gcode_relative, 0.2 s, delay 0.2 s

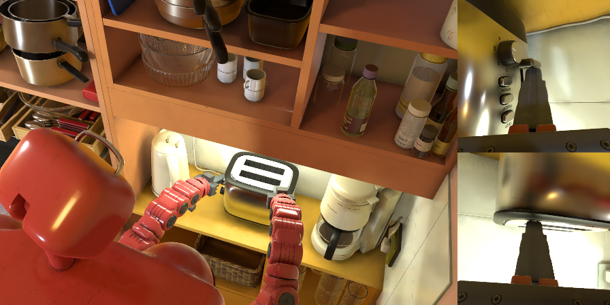R 685 -355 204, 84 11 -53, -12 99 2, 0. L 785 -163 108, 79 -39 -47, 44 90 0, 0. Camera -273 -311 1305, 70 9 -71, 16 -99 4

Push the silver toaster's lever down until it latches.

T1 G91 G1 X-17.7 Y-2.6 Z17.3 A0.0 B0.0 C0.0 S40.0
T2 G91 G1 X-17.4 Y8.0 Z32.8 A0.0 B0.0 C0.0 S0.1
